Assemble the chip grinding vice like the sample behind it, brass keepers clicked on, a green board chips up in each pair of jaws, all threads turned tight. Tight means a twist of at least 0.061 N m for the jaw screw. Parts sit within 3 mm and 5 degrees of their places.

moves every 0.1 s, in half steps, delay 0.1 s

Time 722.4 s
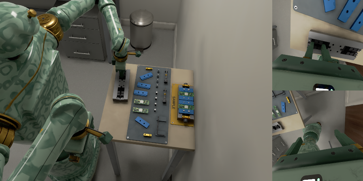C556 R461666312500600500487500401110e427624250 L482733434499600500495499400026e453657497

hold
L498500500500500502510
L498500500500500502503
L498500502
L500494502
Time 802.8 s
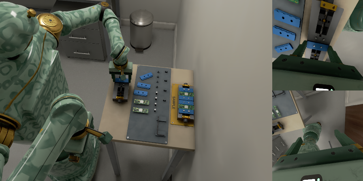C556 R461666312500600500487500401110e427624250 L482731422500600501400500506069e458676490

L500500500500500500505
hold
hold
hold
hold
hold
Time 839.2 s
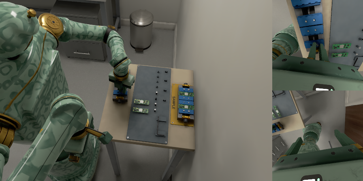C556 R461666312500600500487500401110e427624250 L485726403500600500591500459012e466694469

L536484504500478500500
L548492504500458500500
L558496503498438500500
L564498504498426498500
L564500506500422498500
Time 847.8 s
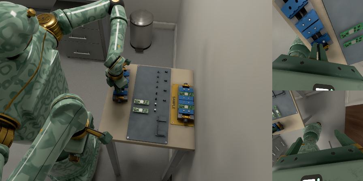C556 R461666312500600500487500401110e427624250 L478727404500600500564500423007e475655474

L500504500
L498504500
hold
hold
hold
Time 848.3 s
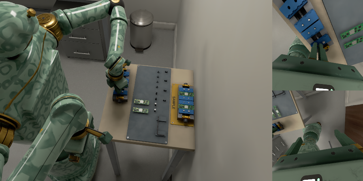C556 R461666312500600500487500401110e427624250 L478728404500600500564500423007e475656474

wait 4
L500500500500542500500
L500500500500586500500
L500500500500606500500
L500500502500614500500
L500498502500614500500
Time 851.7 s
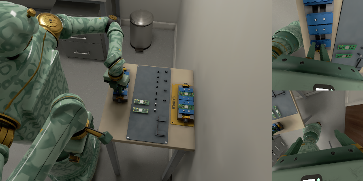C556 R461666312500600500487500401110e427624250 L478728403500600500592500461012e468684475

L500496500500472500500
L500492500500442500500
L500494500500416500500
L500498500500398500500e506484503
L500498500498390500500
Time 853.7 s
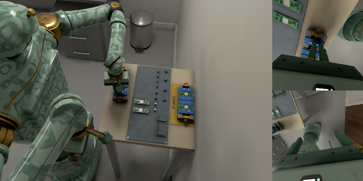C556 R461666312500600500487500401110e427624250 L478727403501600501403501474012e473663475

L500498502500390500500
L498500500500388500500
L498500500498388500500
L500500500498390500500
L500498500498388502500
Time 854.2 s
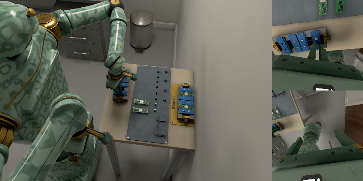C556 R461666312500600500487500401110e427624250 L478727403500600500476500403012e474658475

L498498500500388502500
L498500502500388500500
L500500500500396500500
L500498500500436500500
L500498500500478500500
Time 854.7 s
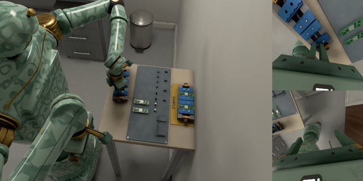C556 R461666312500600500487500401110e427624250 L478727404500600500562500422012e475654474

hold
hold
L498502500
L498504500500500498500
L498504500
L498502500500500500488
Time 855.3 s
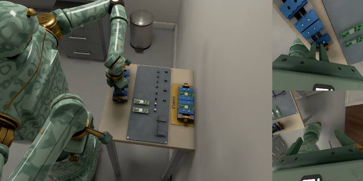C556 R461666312500600500487500401110e427624250 L478728403501600500563500423012e475654474

hold
hold
L500500500
L500500500500508500500
L500500500500544500500
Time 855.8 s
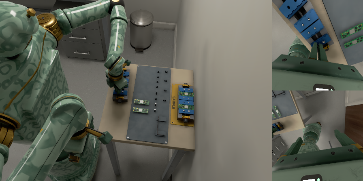C556 R461666312500600500487500401110e427624250 L478728403500600500563500422006e475654474

L500500500500582500500
L500500500500604500500
L498500500500612500500
L498500500500614500500e497524506
L500500500500614500500
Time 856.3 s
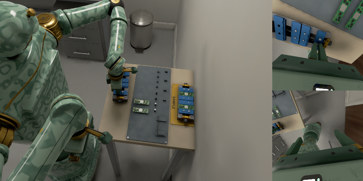C556 R461666312500600500487500401110e427624250 L478728403500600500482500402006e474659474

L500500500500616500500
L498500500500616500500
L498500500500616500500
L498500500500618500500
L498500500500616500500
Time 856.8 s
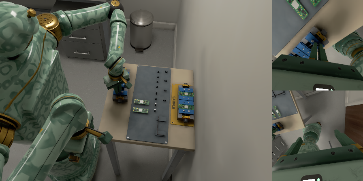C556 R461666312500600500487500401110e427624250 L478728403500600500404500472006e474664475

L498500500500616500500
L498500498500616500500
L498500498500614500500e496524499
L498500500500616500500
L498500500500616500500
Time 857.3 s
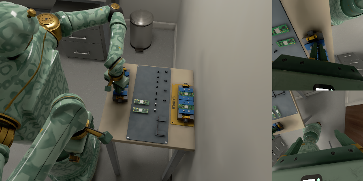C556 R461666312500600500487500401110e427624250 L478728403500600501432500573006e473669475

L498498500500616500500
L498498500502616500500
L498498500502616500500
L498500500500616500500e492526501
L498498500500618502500
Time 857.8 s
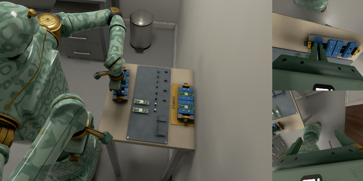C556 R461666312500600500487500401110e427624250 L478728403501600501535499594006e471674475

L498498500500616500500
L498498500500614500500
L498498500502614500500e492524497
L498500500502610500500
L498500500500600500500
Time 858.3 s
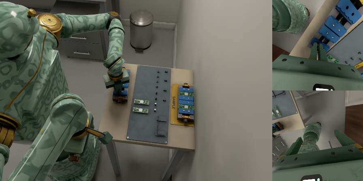C556 R461666312500600500487500401110e427624250 L478728403501600500599499512006e469681475

L498498500500578500500
L500498500500554500510
L500498500500528500506
hold
hold
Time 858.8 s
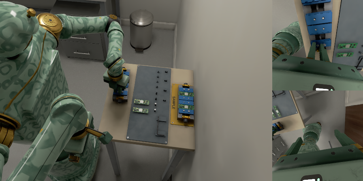C556 R461666312500600500487500401110e427624250 L478728403501600500591499459012e468683475

L498500500500494500500
L498496500500470500500
L500492500500442500500
L500492500500416500500
L500496502500396500500
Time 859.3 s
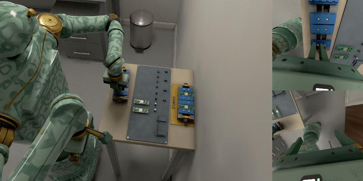C556 R461666312500600500487500401110e427624250 L478727403501600500599499489012e470679475

L500498502498390500500
L500500500498388500500
L498500500500390500500
L498498500500388500500e504486499
L500498500500388500500
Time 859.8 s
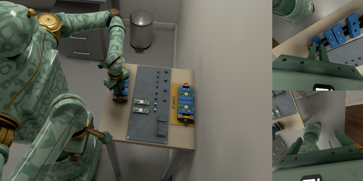C556 R461666312500600500487500401110e427624250 L478727403501600501559499581012e471674475

L500500502498388500500
L500500502500388500500
L498500500500388500500
L498498498500388500500
L498498500500388500500
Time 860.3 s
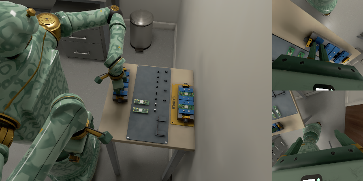C556 R461666312500600500487500401110e427624250 L478727403500600501457499590012e473668475

L500500500500388500500
L500500500500388500500
L498498500500388500500
L498498500500390500500
L500500500500388500500
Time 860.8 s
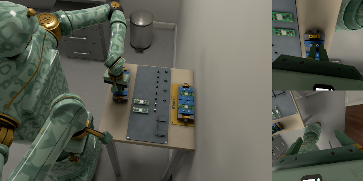C556 R461666312500600500487500401110e427624250 L478727403500600501400500507012e474663475

L500500502498386500500
L498498502498388500500
L498498500500388500500
L500500500500388500500
L500500500500390500500
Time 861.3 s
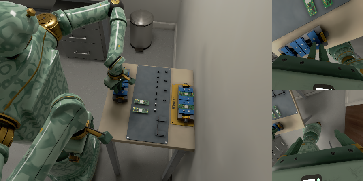C556 R461666312500600500487500401110e427624250 L478727403500600500447500415012e474658474

L500498500500390500500
L498498500500388500500
L498500500498386500500
L500500500498394500500
L500500500500436500500
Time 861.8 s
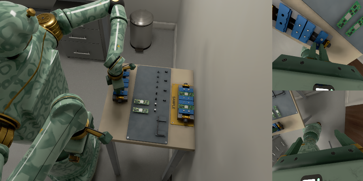C556 R461666312500600500487500401110e427624250 L478727403501600500548499412012e475653473

L500498500500478500500
hold
hold
L498504502
L498506500
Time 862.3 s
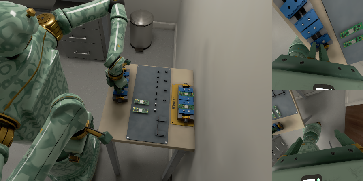C556 R461666312500600500487500401110e427624250 L478727403501600500563499423012e475653473

L500504500
L500502500500502500488
hold
hold
hold
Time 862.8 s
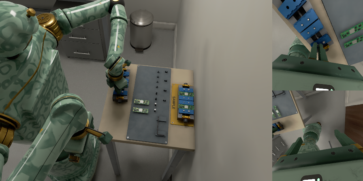C556 R461666312500600500487500401110e427624250 L478728403501600500563499422007e475653473

L498500500500506500500
L498500500500542500500e500512502
L500500500502582500500
L500500500502604500500
L500500500500614500500
